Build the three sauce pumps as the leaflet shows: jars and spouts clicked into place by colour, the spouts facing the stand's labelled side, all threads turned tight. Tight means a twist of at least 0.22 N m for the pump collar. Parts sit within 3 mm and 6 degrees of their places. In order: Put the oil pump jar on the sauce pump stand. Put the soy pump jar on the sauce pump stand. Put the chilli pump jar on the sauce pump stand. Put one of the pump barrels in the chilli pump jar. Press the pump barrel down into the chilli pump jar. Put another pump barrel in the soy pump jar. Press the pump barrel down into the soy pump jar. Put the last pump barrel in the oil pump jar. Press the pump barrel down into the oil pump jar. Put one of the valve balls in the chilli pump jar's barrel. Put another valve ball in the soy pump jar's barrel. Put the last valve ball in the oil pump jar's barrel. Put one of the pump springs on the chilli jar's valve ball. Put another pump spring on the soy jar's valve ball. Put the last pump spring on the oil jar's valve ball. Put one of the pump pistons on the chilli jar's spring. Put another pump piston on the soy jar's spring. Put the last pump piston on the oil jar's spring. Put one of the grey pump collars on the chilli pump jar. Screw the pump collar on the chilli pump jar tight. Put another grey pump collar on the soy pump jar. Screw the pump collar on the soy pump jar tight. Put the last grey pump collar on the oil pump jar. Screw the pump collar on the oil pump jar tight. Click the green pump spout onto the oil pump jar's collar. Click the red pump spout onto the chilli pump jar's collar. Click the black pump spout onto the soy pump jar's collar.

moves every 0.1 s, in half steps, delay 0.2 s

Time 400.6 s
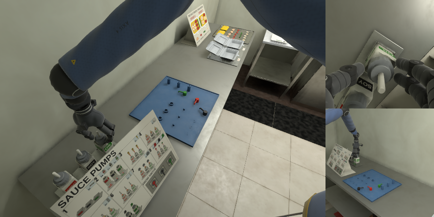C548 R431647342500600500598500518054t500461677i515537679m485537679e528500348

R502496497498404499500e495506497
R502498497500404500500e496508499
R503498495500402500500e497508500
R503498495500408500500e497512505
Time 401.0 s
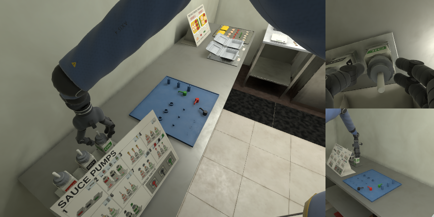C548 R432647342500600500563500577054t500461677i515537679m485537679e528499346

R502496497498426499500e497518510
R502496497500448500500e497522515
R501498498500474500500
R500498497500492500500
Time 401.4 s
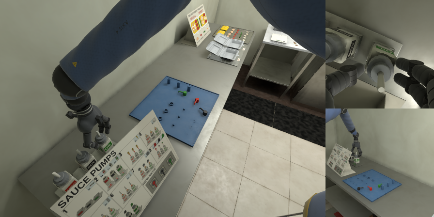C548 R432647342500600500509500600053t500461677i515537679m485537679e529500348

hold
R501496496
R502496497
Rt500503499i500497499m500497499
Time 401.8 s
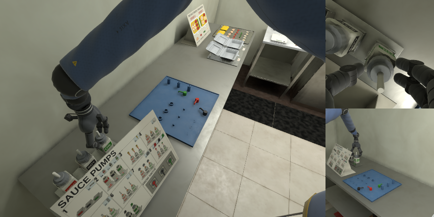C548 R432647342500600499501501600053t500461677i515537679m485537679e529500348

Rt500506499i500494499m500494499
hold
Rt500505500i500495500m500495500
Rt500504500i500496500m500496500
